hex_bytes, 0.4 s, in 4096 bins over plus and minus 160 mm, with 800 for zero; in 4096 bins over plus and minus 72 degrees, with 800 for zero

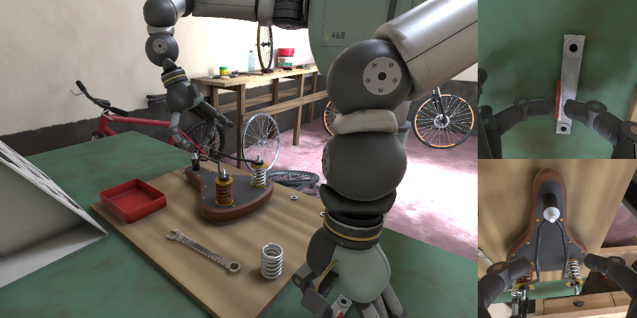R -96 235 653, 36 91 -20, 60 -7 79, 54, tips 0 -37 133, 23 102 129, 0 35 135, -23 100 131. L 128 346 248, 2 100 -2, -71 3 70, 10, tips 0 16 129, 23 -81 143, 0 -12 130, -23 -82 143. Base. Camera 368, 0 40 92, 100 0 0

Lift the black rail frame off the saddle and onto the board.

80080080080080080091D8008008008008008008008008008008008007EA81642F7F87FE7E4A648008A581580074D78080075480C80076A796800800800
